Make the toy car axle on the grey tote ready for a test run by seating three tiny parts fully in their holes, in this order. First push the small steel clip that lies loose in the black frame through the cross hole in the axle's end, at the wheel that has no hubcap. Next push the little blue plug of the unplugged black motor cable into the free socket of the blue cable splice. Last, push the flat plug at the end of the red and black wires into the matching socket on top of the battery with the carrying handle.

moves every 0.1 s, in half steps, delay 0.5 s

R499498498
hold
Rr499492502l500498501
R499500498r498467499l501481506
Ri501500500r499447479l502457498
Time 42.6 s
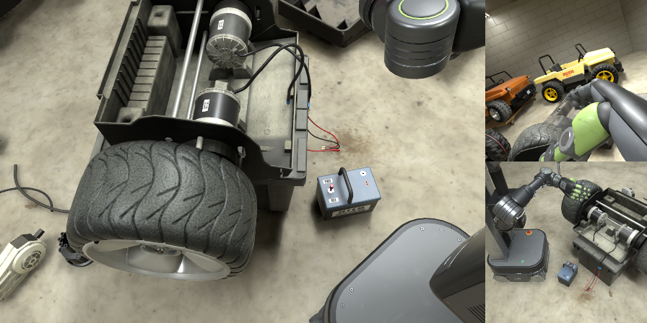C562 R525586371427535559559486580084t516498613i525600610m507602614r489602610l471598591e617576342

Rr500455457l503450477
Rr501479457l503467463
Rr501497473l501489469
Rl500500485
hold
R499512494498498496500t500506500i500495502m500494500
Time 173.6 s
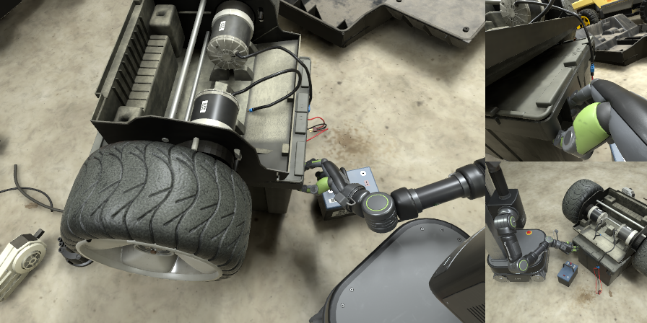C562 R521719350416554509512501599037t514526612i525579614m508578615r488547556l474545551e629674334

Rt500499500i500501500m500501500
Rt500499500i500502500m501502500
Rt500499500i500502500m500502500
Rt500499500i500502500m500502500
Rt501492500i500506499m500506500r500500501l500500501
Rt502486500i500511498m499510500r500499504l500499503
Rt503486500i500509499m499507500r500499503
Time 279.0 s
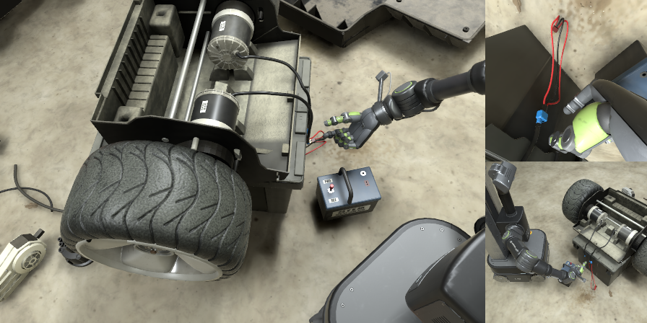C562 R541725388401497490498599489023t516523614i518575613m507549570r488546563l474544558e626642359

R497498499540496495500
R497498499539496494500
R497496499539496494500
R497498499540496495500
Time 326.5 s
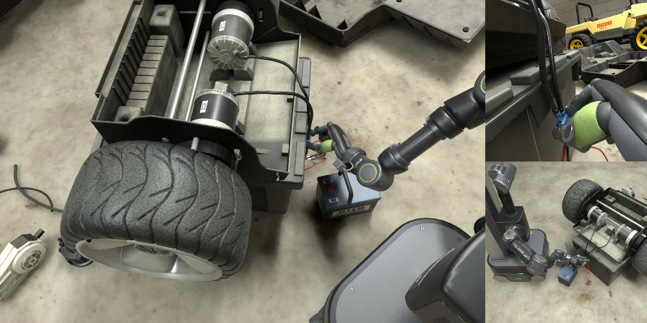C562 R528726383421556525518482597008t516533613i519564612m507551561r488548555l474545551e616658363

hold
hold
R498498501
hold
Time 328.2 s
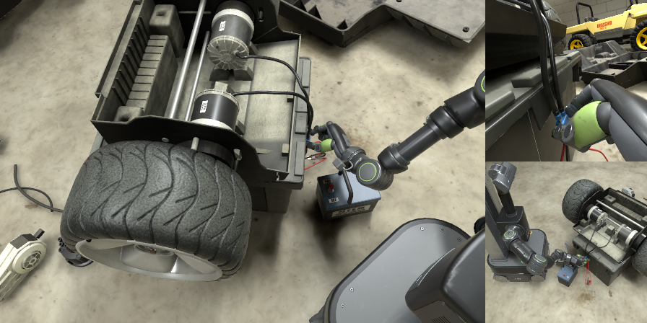C562 R528726383421556525518482597008t517533613i519564612m507551561r488548555l474545551e616658363

R506502499
R513506498
R521500498
R526488498e538500494
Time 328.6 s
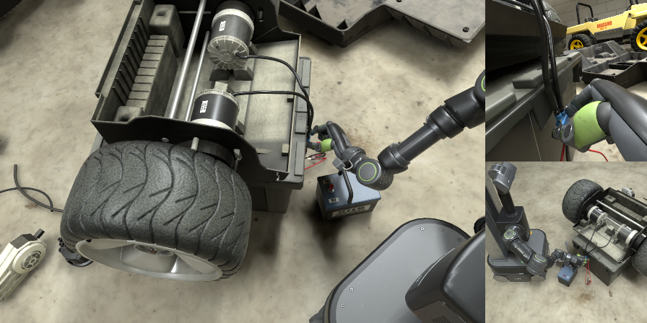C562 R528725383421556525518482597008t517533613i519564612m507551561r488548555l474545551e616658363

R520472499e538492494
R510462497e531490495
R504456498
R504458498
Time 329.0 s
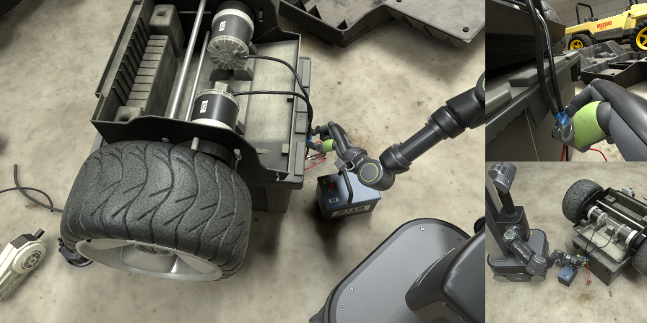C562 R530726382421556525517482597008t517533613i519564612m507551561r488548555l474545551e618658363

R502462499
R502470499
hold
hold
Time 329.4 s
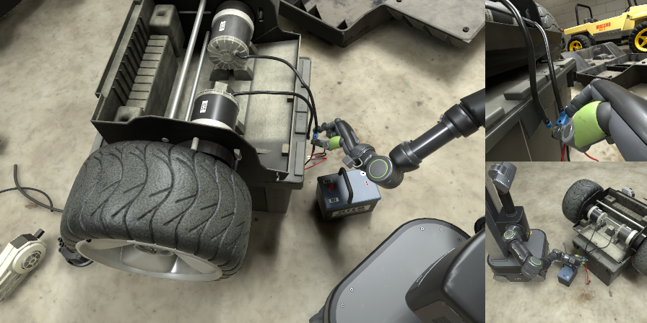C562 R533720382421556525517482597008t517533613i519564612m507551561r488548555l474545551e625656362

R500498500
hold
hold
hold
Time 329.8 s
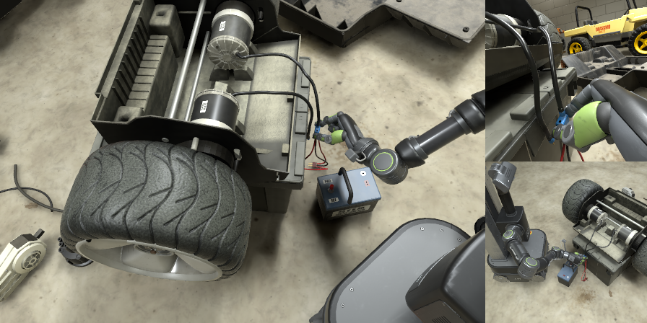C562 R533714382421556525517482597008t517533613i519564612m507551561r488548555l474545551e628654361

hold
hold
Rt502523491
hold
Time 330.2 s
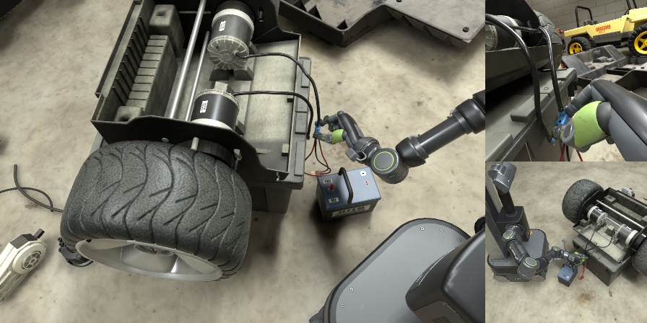C562 R533714382421556525517482597008t517533613i519564612m507551561r488548555l474545551e628654361

hold
hold
hold
hold
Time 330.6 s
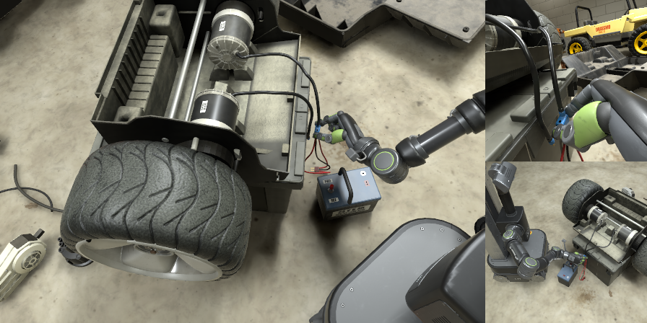C562 R533714382421556525518482597008t517533613i519564612m507551561r488548555l474545551e628654361

hold
Rt505523491
hold
hold
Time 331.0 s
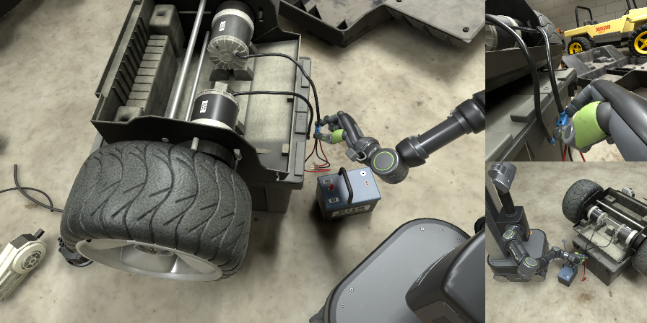C562 R533714382421556525518482597008t515533613i519564612m507551561r488548555l474545551e628654361

hold
R498498501
R496498504
R494498505
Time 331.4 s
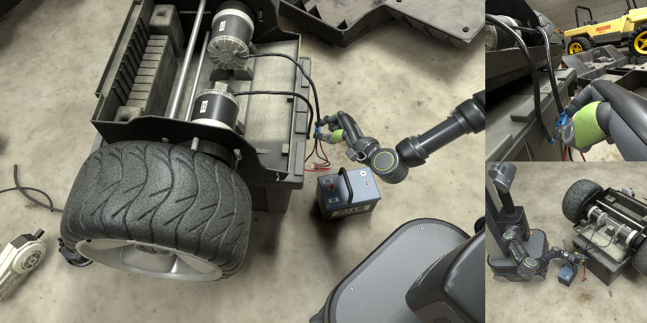C562 R533714382421556525518482597008t515533613i519564612m507551561r488548555l474545551e628654361

R495498503
R493498499
hold
R496500500
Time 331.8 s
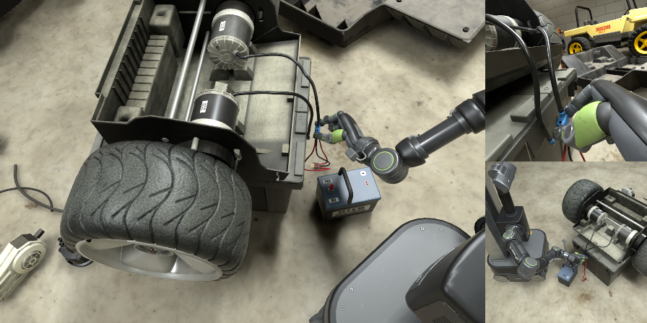C562 R533714382421556525518482597008t516533613i519564612m507551561r488548555l474545551e628654361

hold
hold
hold
Rt506523491
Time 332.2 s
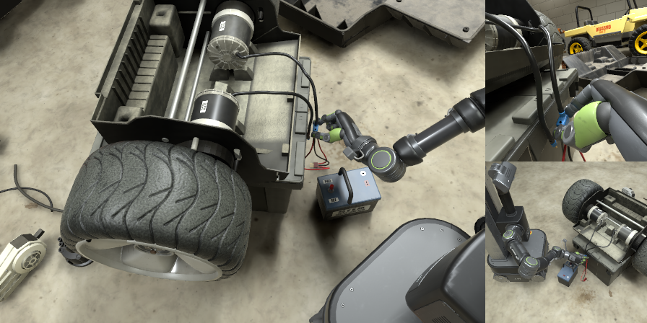C562 R532714383421556525517482597008t516533613i519564612m507551561r488548555l474545551e626654361

hold
hold
hold
Rt501524491i503481494
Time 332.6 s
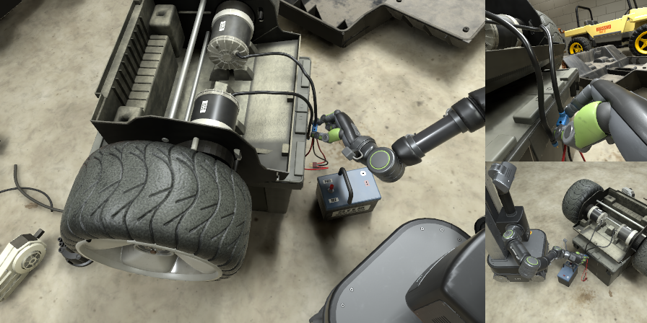C562 R532714383421556525518482597008t516533613i519564612m507551561r488548555l474545551e626654361

hold
hold
hold
hold
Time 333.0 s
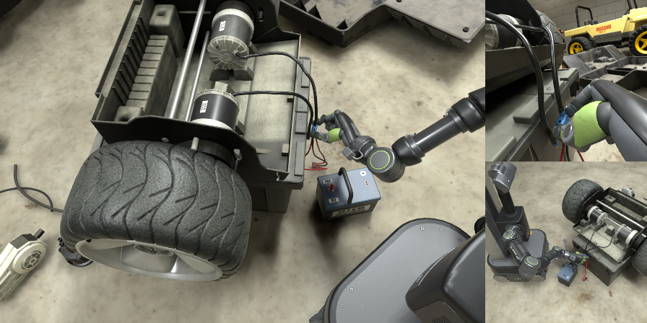C562 R532714383421556525518482597008t518533613i519564612m507551561r488548555l474545551e626654361

R500500500
R500504500
R500506500
R500506500
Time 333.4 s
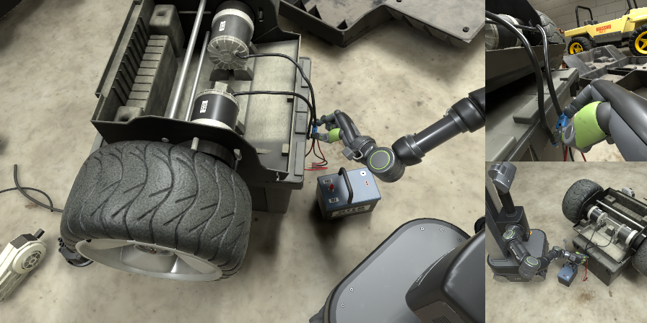C562 R532714383421556525518482597009t513531614i519561612m507551561r488548555l474545551e626654361

R500506500
R500506500
R500506500
R500506500
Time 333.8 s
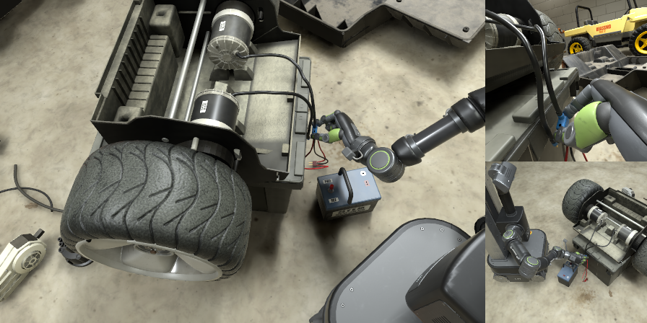C562 R532715383421556525518482597009t513531614i519561612m507551561r488548555l474545551e626654361

R500504500
hold
hold
hold
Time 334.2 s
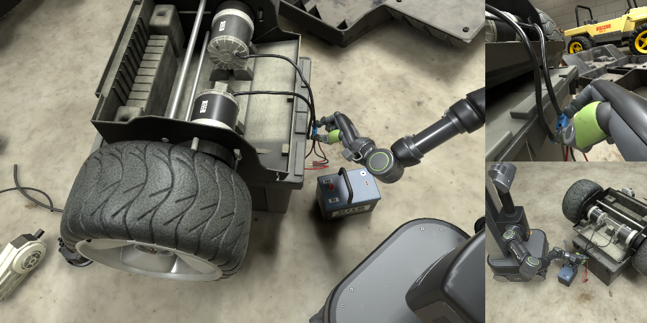C562 R532716383421556525518482597009t513531614i519561612m507551561r488548555l474545551e625654362

R500502500
R499504503
R499506503
R499504503
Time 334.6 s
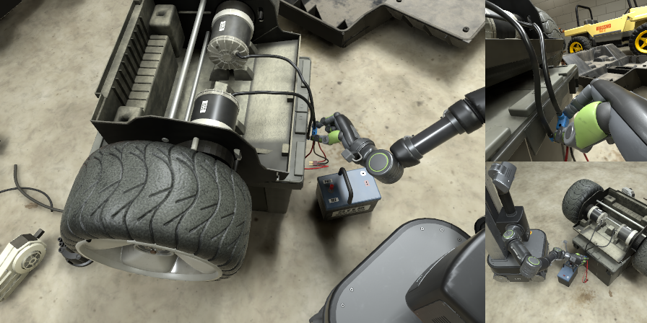C562 R532717383421556525517482597009t513531614i519561612m507551561r488548555l474545551e625655362

R499504503
R498504501
hold
R500500500
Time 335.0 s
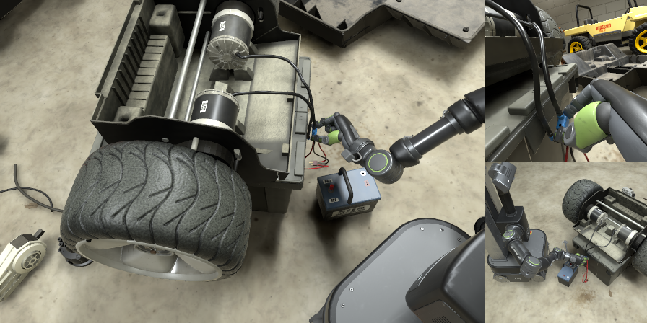C562 R532718384421556525518482597009t513531614i519561612m507551561r488548555l474545551e624655362

hold
hold
hold
R504502500
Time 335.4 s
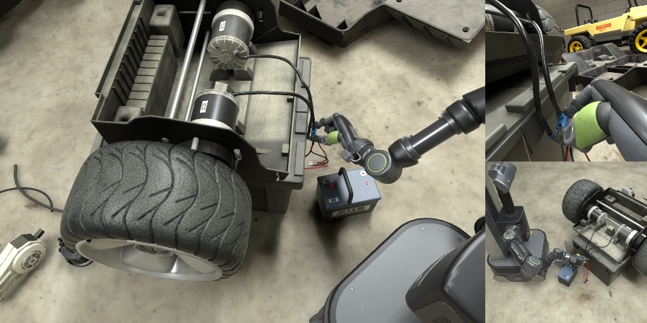C562 R531719384421556525517482597009t513531614i519561612m507551561r488548555l474545551e624655362

R509506500
R508514498497500499500
R501522497494500501500
R493528499489500501500
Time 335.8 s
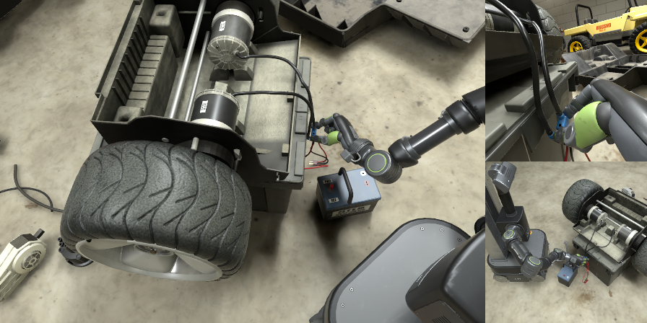C562 R531719384421556525517482597009t513531614i519561612m507551561r488548555l474545551e624655362

R488528499487500502500
R487522497489500501500
R492518497491500500500
R495510498
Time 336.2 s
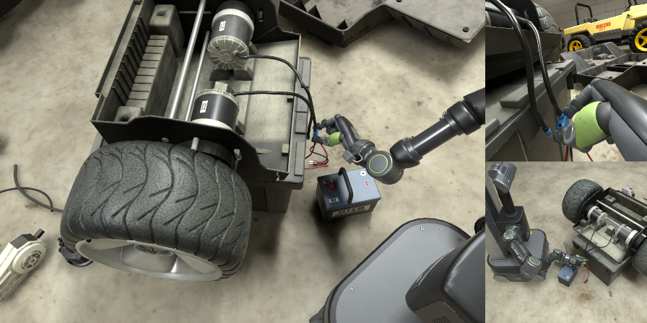C562 R533722384421556524518483597009t513531614i519561612m507551561r488548555l474545551e624656362

Rt507526491
hold
hold
hold
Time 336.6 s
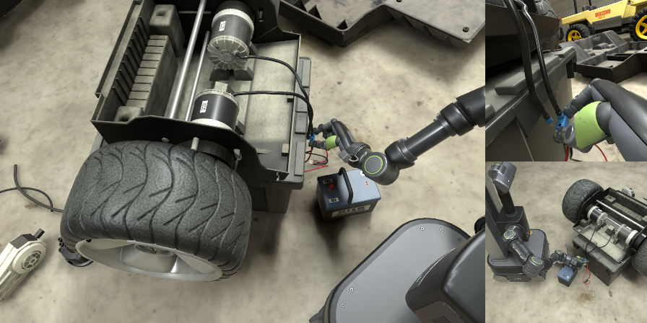C562 R530727384420557520518491598009t513531614i519561612m507551561r488548555l474545551e621657363

hold
hold
R493494499
R488492499
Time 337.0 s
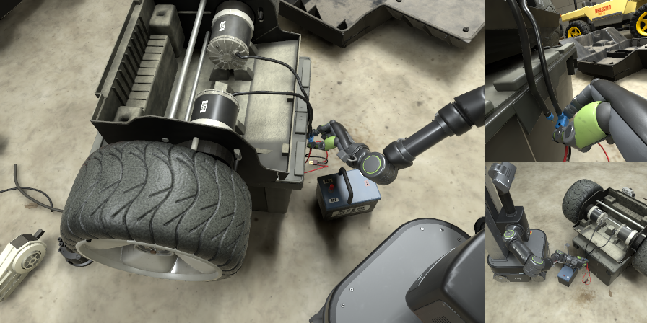C562 R530727384420557519518492598009t515531614i519561612m507551561r488548555l474545551e620657363

R488494499
hold
Rt504526491
hold
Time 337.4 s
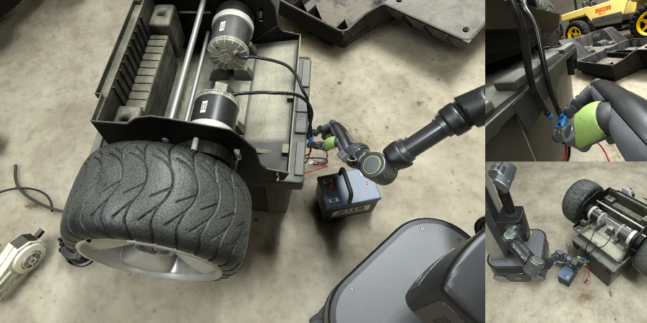C562 R530727384420557519518492598009t515531614i519561612m507551561r488548555l474545551e620657363

hold
hold
hold
R502498499500506500500
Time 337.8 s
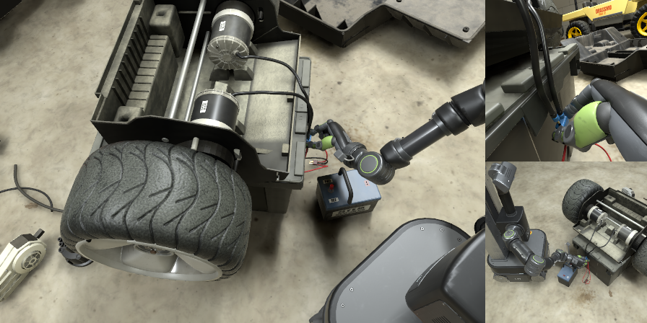C562 R528727384420557519518492598009t515531614i519561612m507551561r488548555l474545551e619657363

R501498497500512500500
R500500496500514500500
R501500497502514499500
R501500497502514499500
R501500497500512500500
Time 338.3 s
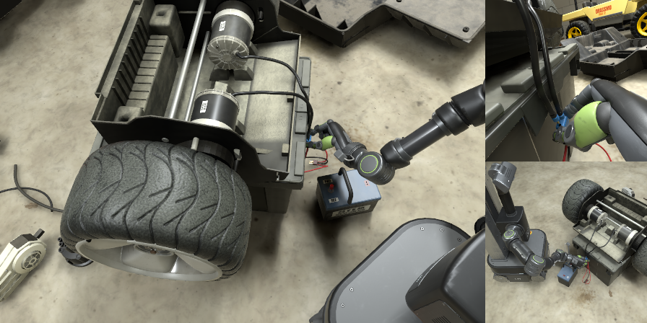C562 R529727384420557519518492598009t514531614i519561612m507551561r488548555l474545551e619657363

hold
R500498500
hold
hold
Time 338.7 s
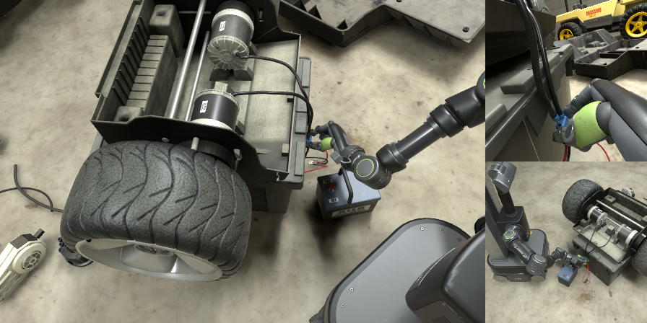C562 R529727384422557526526492596009t514531614i519561612m507551561r488548555l474545551e616658363

R498498501
R496494502
hold
R499492498
hold
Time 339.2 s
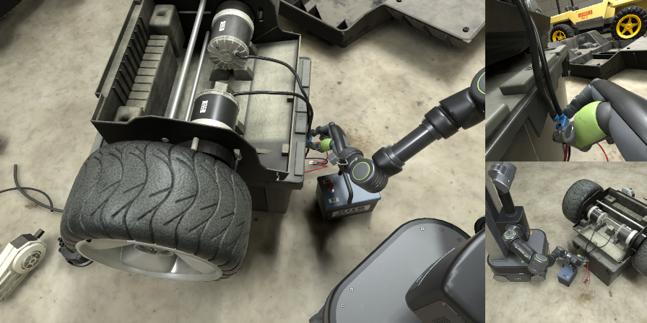C562 R529727383424557530531492595009t514531614i519561612m507551561r488548555l474545551e614659363

R500494500
R500496500
hold
hold
hold
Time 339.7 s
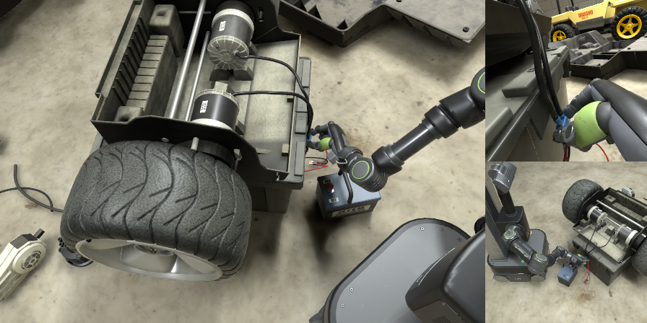C562 R529726384424557530531492595009t513531614i519561612m507551561r488548555l474545551e614658363

hold
R499496498
R500494496
hold
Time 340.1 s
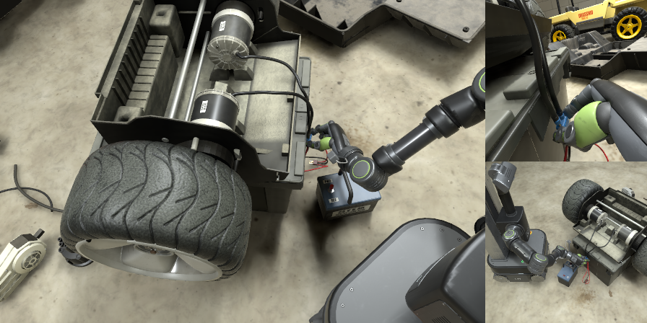C562 R529725384424557530531492595009t513531614i519561612m507551561r488548555l474545551e614658363

hold
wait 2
R498500501
hold
R497500499
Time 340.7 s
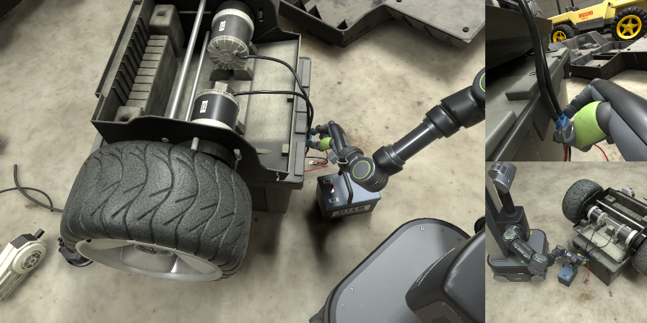C562 R529725383424557530531492595009t513531614i519561612m507551561r488548555l474545551e614658363

hold
hold
hold
hold
R500498500
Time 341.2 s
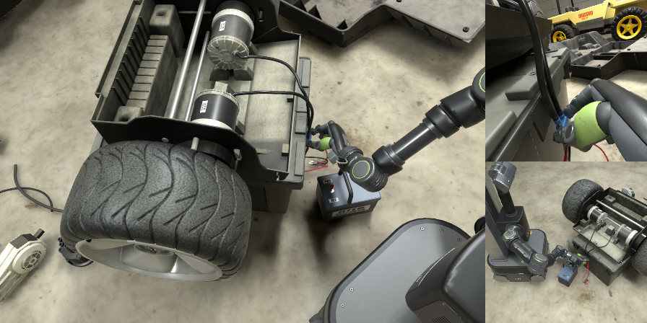C562 R528725383424557530531492595009t513531614i519561612m507551561r488548555l474545551e614658363

R502496499
Rt506527490
hold
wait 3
R499496498
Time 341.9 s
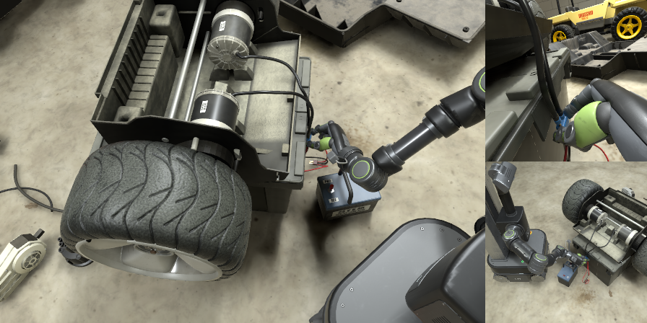C562 R529725383424557530531492595009t513531614i519561612m507551561r488548555l474545551e614658363

hold
R499494498
hold
hold
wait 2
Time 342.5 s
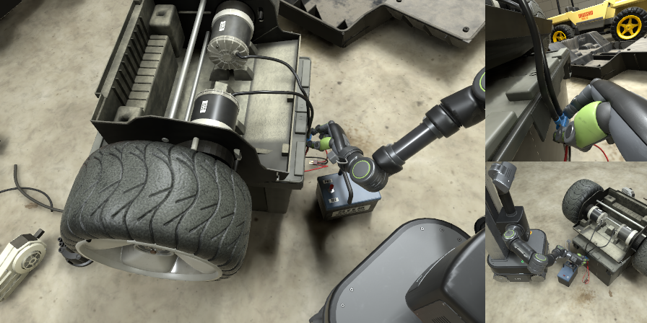C562 R528724383424557530531492595009t513531614i519561612m507551561r488548555l474545551e614657363

R501498502
hold
hold
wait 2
R502498499
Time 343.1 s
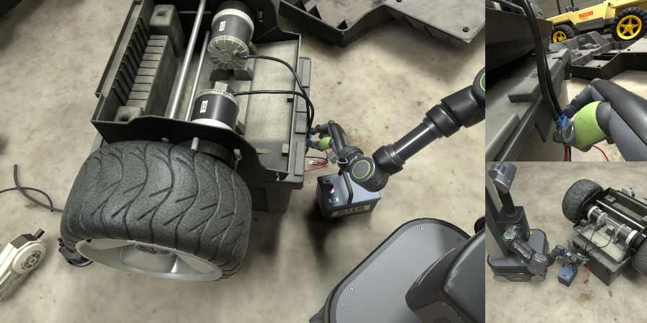C562 R528724383424557530531492595009t513531614i519561612m507551561r488548555l474545551e614657363

hold
R502500499
R499500498
hold
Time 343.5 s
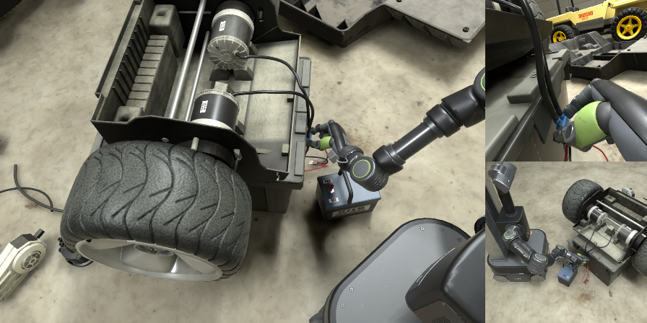C562 R529724383424557530531492595009t513531614i519561612m507551561r488548555l474545551e615657363

R496498497
R497498499
R498498501
hold
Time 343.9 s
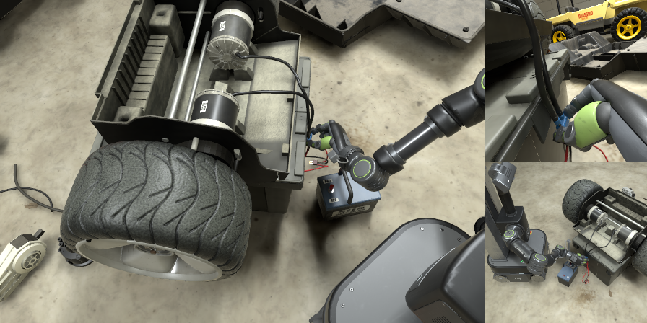C562 R529724383424557530531492595009t513531614i519561612m507551561r488548555l474545551e615657363

R502498504
hold
R503498501
R504498498
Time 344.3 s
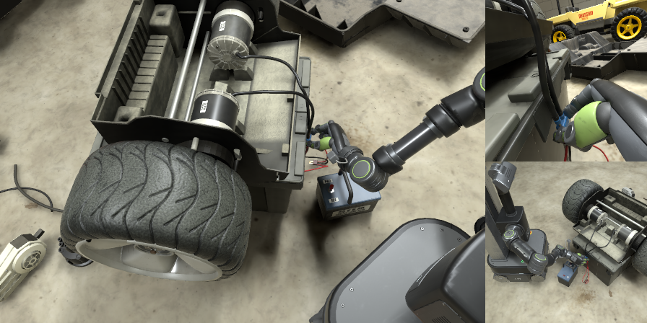C562 R528724383424557530531492595009t513531614i519561612m507551561r488548555l474545551e614657363

R503498496
R500500496
R497500495
R496500497
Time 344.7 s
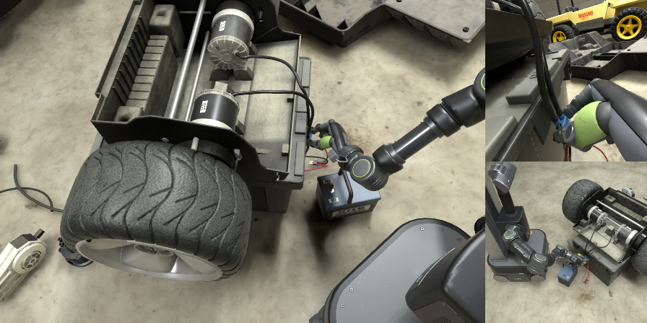C562 R529724384424557530531492595009t513531614i519561612m507551561r488548555l474545551e615657363

hold
R496498502
hold
R499498503
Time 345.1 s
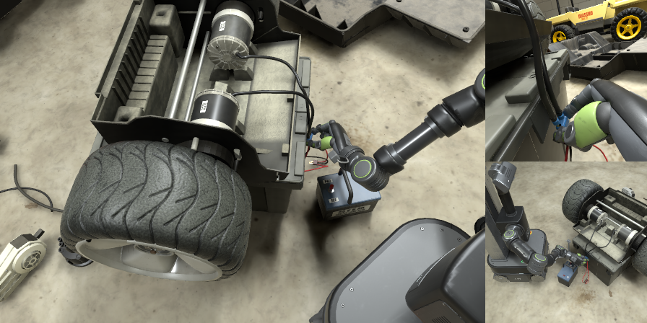C562 R529724383424557530531492595009t513531614i519561612m507551561r488548555l474545551e615657363

R502498504
R504498503
R504498500
hold
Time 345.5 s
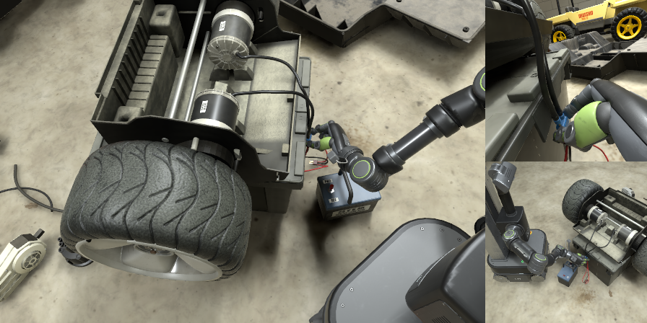C562 R528724383424557530531492595009t513531614i519561612m507551561r488548555l474545551e614657363

R498498496t507527490i502485495
hold
hold
hold
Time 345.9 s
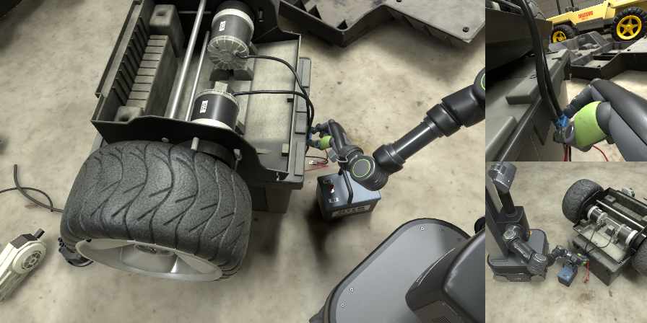C562 R529724384424557530531492595009t513531614i519561612m507551561r488548555l474545551e615657363

hold
hold
hold
R498500501
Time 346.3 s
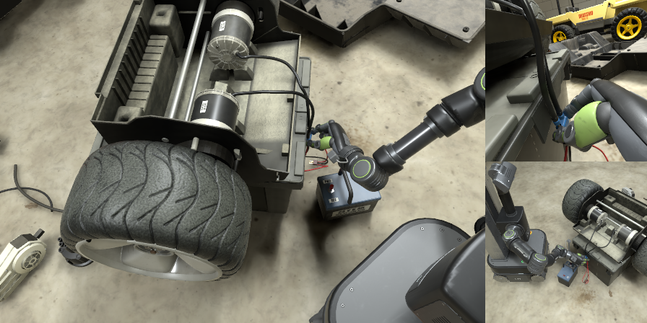C562 R529724383424557530531492595009t514531614i519561612m507551561r488548555l474545551e615657363

hold
hold
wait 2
R499498498
hold
